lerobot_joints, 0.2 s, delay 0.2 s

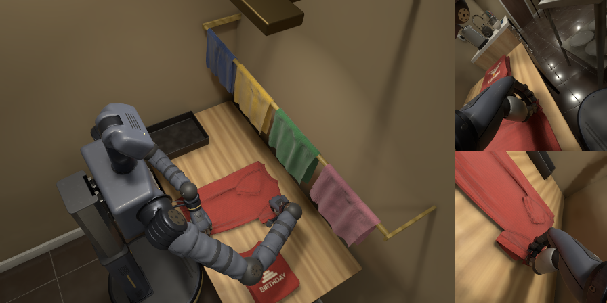R joints 43 43 -51 75 87 -62 -76, 577 -247 847, 20 -7 -98, 8 99 -6, 0, tips 16 43 122, 21 56 125, 4 56 124, -12 54 122, -28 56 109. L joints 26 15 -80 111 36 -60 -11, 230 -134 824, -1 -8 -100, 8 99 -8, 1, tips 16 -43 122, 21 -59 125, 4 -58 124, -13 -56 122, -27 -57 109. Torso joints 761. Base. Camera -44 -658 2248, 36 47 -81, 83 -56 4
{"right_j1.pos": 43.3, "right_j2.pos": 42.8, "right_j3.pos": -50.9, "right_j4.pos": 74.9, "right_j5.pos": 86.7, "right_j6.pos": -61.8, "right_j7.pos": -76.0, "right_grip.pos": 0, "right_thumb_x.pos": 15.7, "right_thumb_y.pos": 42.7, "right_thumb_z.pos": 121.8, "right_index_x.pos": 21.0, "right_index_y.pos": 56.0, "right_index_z.pos": 124.5, "right_middle_x.pos": 4.1, "right_middle_y.pos": 56.0, "right_middle_z.pos": 123.9, "right_ring_x.pos": -12.4, "right_ring_y.pos": 53.6, "right_ring_z.pos": 121.7, "right_little_x.pos": -28.0, "right_little_y.pos": 55.8, "right_little_z.pos": 109.1, "left_j1.pos": 26.2, "left_j2.pos": 14.5, "left_j3.pos": -80.0, "left_j4.pos": 111.3, "left_j5.pos": 36.4, "left_j6.pos": -59.7, "left_j7.pos": -11.4, "left_grip.pos": 1, "left_thumb_x.pos": 16.1, "left_thumb_y.pos": -42.7, "left_thumb_z.pos": 122.2, "left_index_x.pos": 21.4, "left_index_y.pos": -59.4, "left_index_z.pos": 124.8, "left_middle_x.pos": 3.9, "left_middle_y.pos": -58.2, "left_middle_z.pos": 124.2, "left_ring_x.pos": -12.6, "left_ring_y.pos": -55.8, "left_ring_z.pos": 122.1, "left_little_x.pos": -27.2, "left_little_y.pos": -56.9, "left_little_z.pos": 109.1, "t1.pos": 760.7, "forward.pos": 0.0, "left.pos": 0.0, "turn_left.pos": 0.0}

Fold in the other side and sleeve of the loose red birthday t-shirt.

{"right_j1.pos": 46.2, "right_j2.pos": 43.5, "right_j3.pos": -53.3, "right_j4.pos": 85.0, "right_j5.pos": 77.4, "right_j6.pos": -62.1, "right_j7.pos": -64.8, "right_grip.pos": 0, "right_thumb_x.pos": 16.9, "right_thumb_y.pos": 52.2, "right_thumb_z.pos": 117.9, "right_index_x.pos": 20.9, "right_index_y.pos": 49.8, "right_index_z.pos": 122.1, "right_middle_x.pos": 4.2, "right_middle_y.pos": 54.6, "right_middle_z.pos": 122.8, "right_ring_x.pos": -12.4, "right_ring_y.pos": 54.4, "right_ring_z.pos": 121.7, "right_little_x.pos": -27.0, "right_little_y.pos": 54.8, "right_little_z.pos": 109.1, "left_j1.pos": 26.1, "left_j2.pos": 17.7, "left_j3.pos": -78.7, "left_j4.pos": 114.8, "left_j5.pos": 38.6, "left_j6.pos": -57.4, "left_j7.pos": -12.3, "left_grip.pos": 0, "left_thumb_x.pos": 17.1, "left_thumb_y.pos": -52.7, "left_thumb_z.pos": 118.2, "left_index_x.pos": 20.8, "left_index_y.pos": -51.4, "left_index_z.pos": 122.1, "left_middle_x.pos": 4.7, "left_middle_y.pos": -55.5, "left_middle_z.pos": 123.2, "left_ring_x.pos": -12.6, "left_ring_y.pos": -55.8, "left_ring_z.pos": 121.9, "left_little_x.pos": -27.0, "left_little_y.pos": -56.9, "left_little_z.pos": 109.1, "t1.pos": 760.9, "forward.pos": 0.0, "left.pos": 0.0, "turn_left.pos": 0.0}
